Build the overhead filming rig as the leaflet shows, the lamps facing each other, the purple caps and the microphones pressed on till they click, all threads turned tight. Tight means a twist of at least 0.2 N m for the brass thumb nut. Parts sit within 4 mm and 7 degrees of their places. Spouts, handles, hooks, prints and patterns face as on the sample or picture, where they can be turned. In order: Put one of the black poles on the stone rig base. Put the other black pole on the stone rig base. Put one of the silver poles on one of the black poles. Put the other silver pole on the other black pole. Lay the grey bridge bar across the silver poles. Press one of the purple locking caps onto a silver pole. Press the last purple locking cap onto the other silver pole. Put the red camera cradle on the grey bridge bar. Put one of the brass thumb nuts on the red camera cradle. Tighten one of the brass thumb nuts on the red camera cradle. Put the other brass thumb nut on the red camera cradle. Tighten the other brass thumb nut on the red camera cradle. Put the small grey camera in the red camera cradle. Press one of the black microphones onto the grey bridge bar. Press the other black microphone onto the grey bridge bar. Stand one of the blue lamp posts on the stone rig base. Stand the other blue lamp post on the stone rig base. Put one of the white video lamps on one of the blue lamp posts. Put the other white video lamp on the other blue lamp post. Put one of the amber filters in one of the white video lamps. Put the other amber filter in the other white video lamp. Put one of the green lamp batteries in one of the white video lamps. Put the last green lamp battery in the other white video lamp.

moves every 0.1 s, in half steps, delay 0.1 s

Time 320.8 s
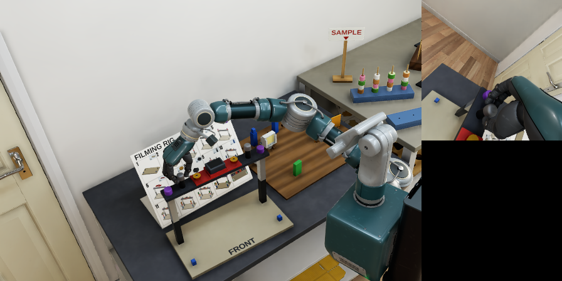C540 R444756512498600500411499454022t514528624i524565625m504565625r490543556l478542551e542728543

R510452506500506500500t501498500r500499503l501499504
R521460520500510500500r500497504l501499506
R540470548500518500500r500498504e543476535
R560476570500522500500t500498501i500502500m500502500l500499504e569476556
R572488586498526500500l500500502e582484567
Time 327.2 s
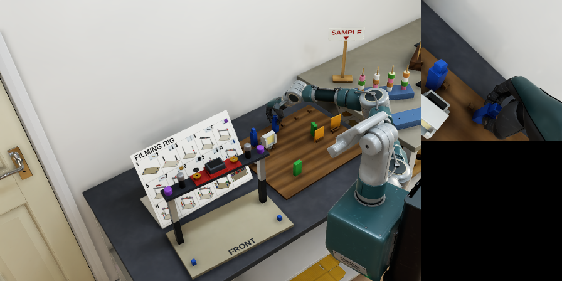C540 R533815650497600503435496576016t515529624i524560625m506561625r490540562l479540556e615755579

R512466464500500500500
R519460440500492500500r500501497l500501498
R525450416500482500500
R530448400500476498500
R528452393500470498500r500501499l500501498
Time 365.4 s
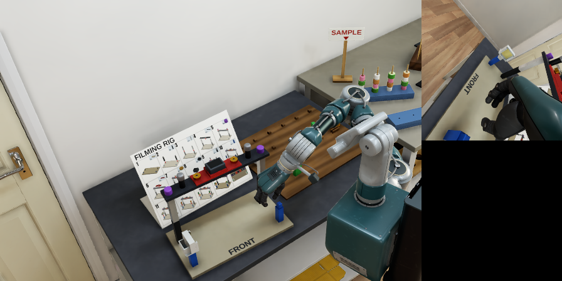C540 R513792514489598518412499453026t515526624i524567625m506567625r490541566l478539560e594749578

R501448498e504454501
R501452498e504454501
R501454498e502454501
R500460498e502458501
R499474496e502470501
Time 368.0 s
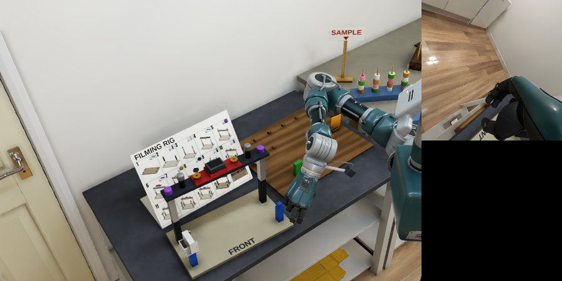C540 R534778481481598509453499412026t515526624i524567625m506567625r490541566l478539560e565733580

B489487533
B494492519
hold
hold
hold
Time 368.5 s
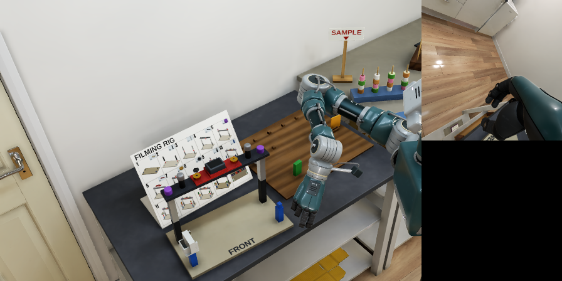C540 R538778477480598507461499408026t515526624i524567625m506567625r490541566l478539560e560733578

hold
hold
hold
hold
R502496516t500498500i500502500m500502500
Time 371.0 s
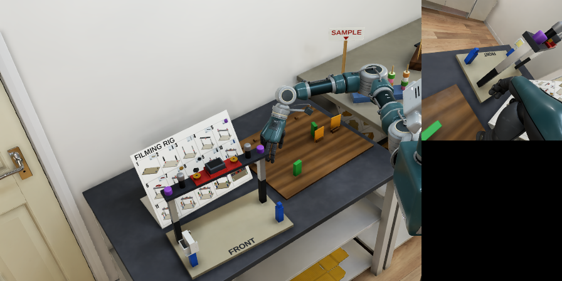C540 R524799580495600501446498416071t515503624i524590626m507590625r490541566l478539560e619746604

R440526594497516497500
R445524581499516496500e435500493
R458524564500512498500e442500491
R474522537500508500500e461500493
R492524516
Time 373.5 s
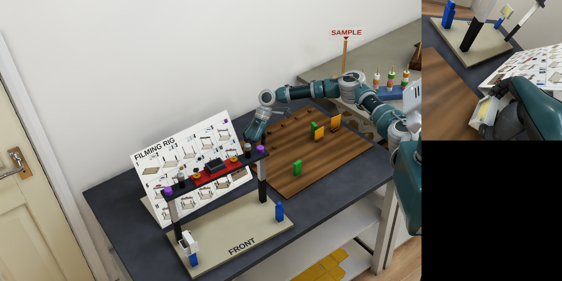C540 R510815602498600499434498425052t515514624i524582625m506582625r490540563l479539557e601750602

Rr500501497l500500498
R503490497r500501497l500500498
R503472497
R503458497500504502500
R505458495500508502500i499485498r500501498l500501498
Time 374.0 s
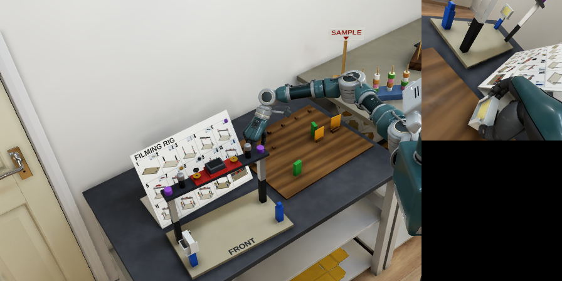C540 R510814602499600499434498425052t515514624i524581625m506581625r490541558l479540553e601749602

R515454492500518500500
R524438490500528500500
R540418486500536500500
R552406484500538500500
R558404484500540498500
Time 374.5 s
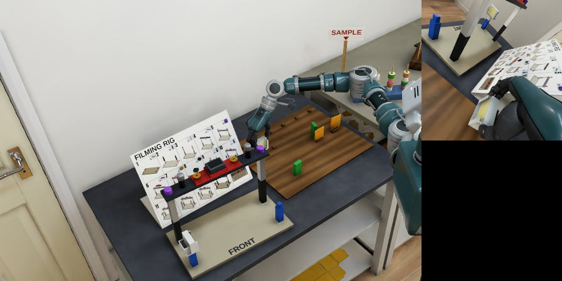C540 R514800600498600500422498438052t515514624i524581625m507581625r490542556l478541551e613746604

R558404486500540498500
R558404486498540499500
R558402486498540500500e561506496
R558404486500542500500e552508492
R559404488500542498500r500501499l500501500e541508492
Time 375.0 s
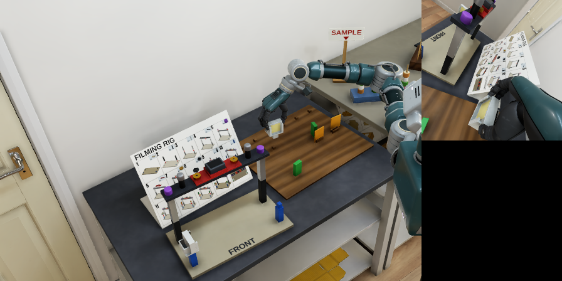C540 R529776597498600500405498468052t515514624i524581625m507581625r490542556l478541551e632745603

R559406488500540498500e527504494
R557408489500540498500e518506496
R549420490500538498500
R537440493500536498500
R525466494500530498500
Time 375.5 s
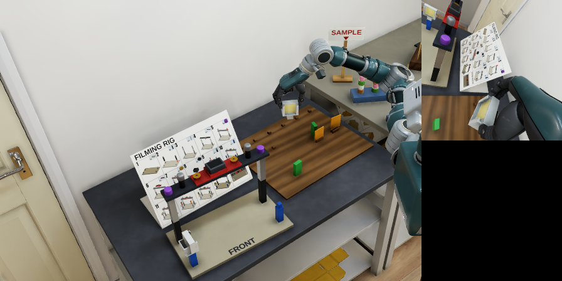C540 R543753595498600500400498503052t515514624i524581625m507581625r490543556l478542551e638746602

R513486495500522498500
R505498497500514498500
hold
hold
hold
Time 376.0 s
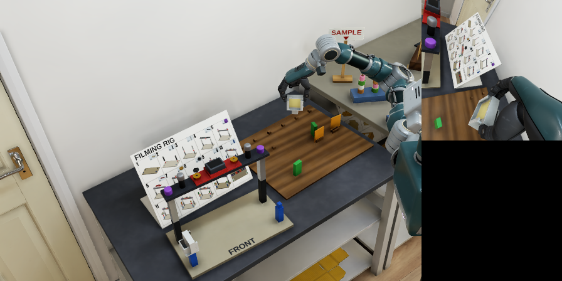C540 R546749595499600500402499521052t515514624i524581625m507581625r490543556l478542551e638746602

hold
hold
R501500496
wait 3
B499503505
B493512519
B485524538
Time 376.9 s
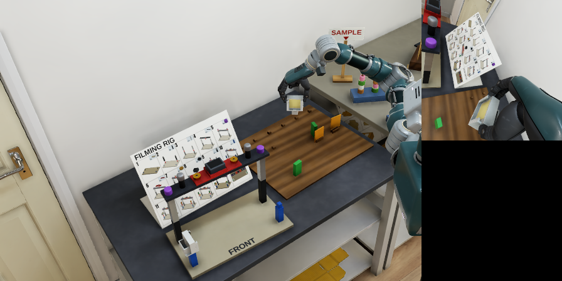C540 R546749594499600500402499521052t515514624i524581625m507581625r490543556l478542551e638746602

B478534554
B476538560
B477535556
B483527543
B491514523
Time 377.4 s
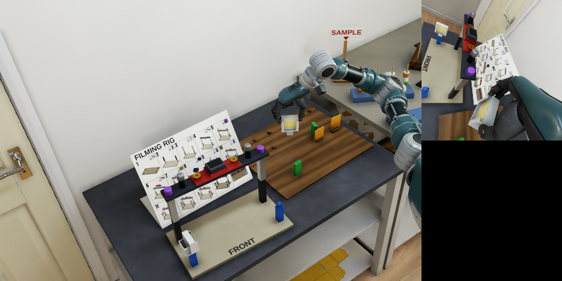C540 R537749561499600500400499503052t515514624i524581625m507581625r490543556l478542551e626746586

hold
hold
hold
hold
hold
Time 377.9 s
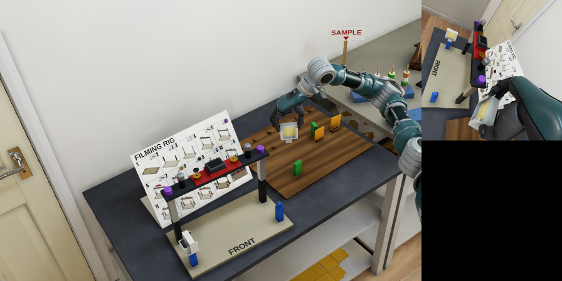C540 R535750556499600499400499500052t515514624i524581625m507581625r490543556l478542551e624746582

Rt501530493
hold
hold
R503488495500506500500
R504478491500516500500
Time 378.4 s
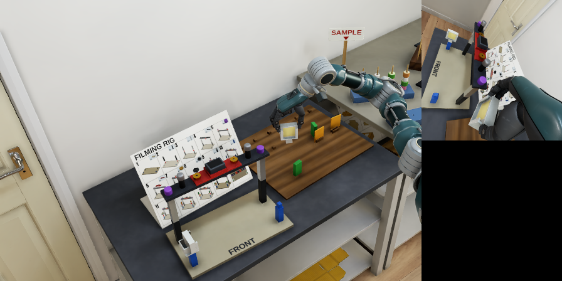C540 R535749555499600500400499500052t514514624i524581625m507581625r490543556l478542551e623746582

R506474482500526502500
R507478476500532500500
R504488466500536500500
R500500455502538500500
R490520441502540500500
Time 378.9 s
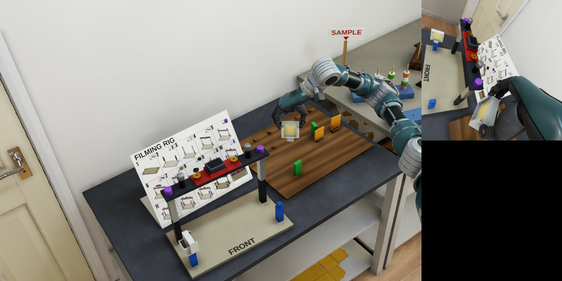C540 R536745550499600499402499522052t514514624i524581625m507581625r490543556l478542551e618744582

R483536430500540500500
R476554426500540500500
R474566426500538500500
R472576433500538500500
R472580445500540500500
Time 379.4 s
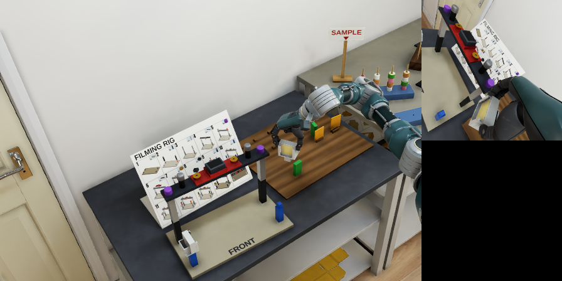C540 R531755534499600500415499553052t514514624i524581625m507581625r490543556l478542551e601742579

R475584457500540502500t503530493
R476588467500540502500e445514476
R479588472500538500500e447516476
R480580478500536500500e453518476
R486562485500528500500
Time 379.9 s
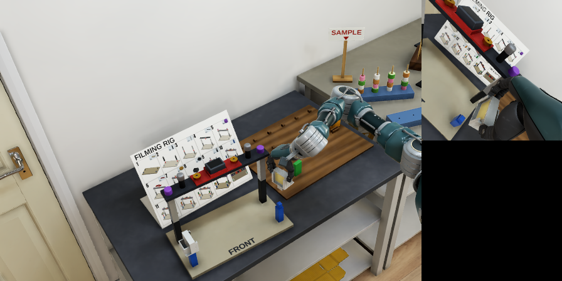C540 R524777524498600501438499578052t515514624i524581625m507581625r490543556l478542551e584745572

R494542491500522502500
R499530496
R501526498500504500500
R502516500
hold
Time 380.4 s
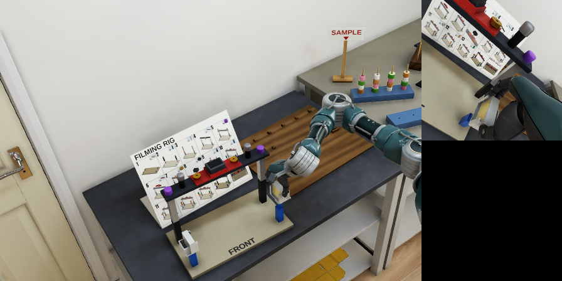C540 R522789522498600501451498587052t515514624i524581625m507581625r490543556l478542551e578748569

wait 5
R502496500
hold
hold
hold
R502500500500502502500
R502504501
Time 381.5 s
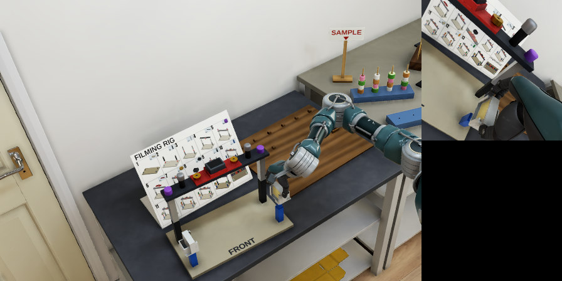C540 R522790522499600501451499587052t515514624i524581625m507581625r490543556l478542551e579749569

R502508501498502500500
R502508500498502500500
R501508498t504530493i498485498m499484497
R501508498
R501506498
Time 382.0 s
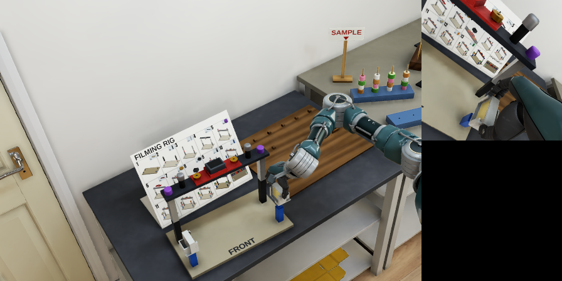C540 R522792522498600500453499588052t515514624i524581625m506581625r490543556l478542551e579749569

hold
hold
hold
R503506497
R503514497500502500500t501530493m500485497
R503518497
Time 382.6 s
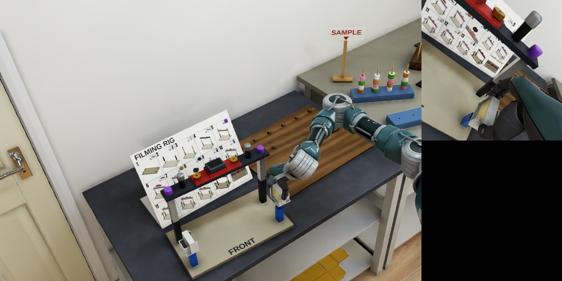C540 R522793522498600500453499588052t516514624i523581625m506581625r490543556l478542551e579750569

R501518498500502500500
R501516498
R501514498
R504512499
hold
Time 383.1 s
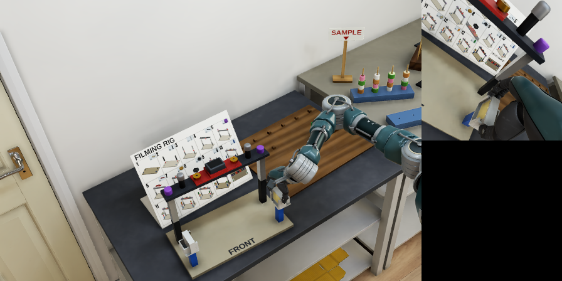C540 R522796522497600500454499589052t515514624i523581625m506581625r490543556l478542551e579751569

hold
hold
R501506498
R501500498t501523496i500489499m500488498
Rt500508499i500496500m500496499
R504498499t500499500i500501500m500501500
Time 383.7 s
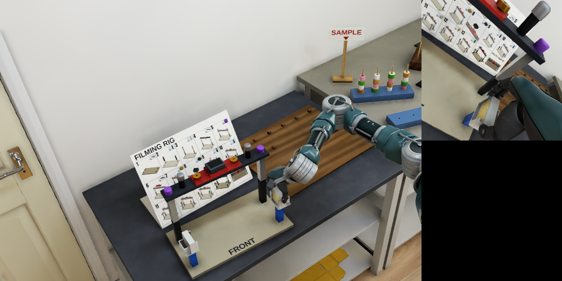C540 R522796522498600500454499589052t515514624i524581625m506581625r490543556l478542551e579751569

Rt500499500
R503496497t500499500i500502500m500502500
Rt500499500i500502500m500502500
R501492498t500494500i500506500m500506500r500499501l500499501
R504478499r500499502l500500503
